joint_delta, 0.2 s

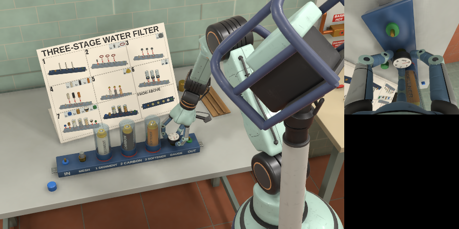R joints 45 33 114 46 32 -162, 366 -281 62, 26 17 -95, 19 96 22, 42, tips 0 -29 147, 25 14 147, -25 15 146. Torso joints 290. Base. Camera -3 930 1266, 23 -72 -65, -95 -30 1

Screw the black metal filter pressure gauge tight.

R496499499485496654485t500504499i496497500m502499499 B500500500
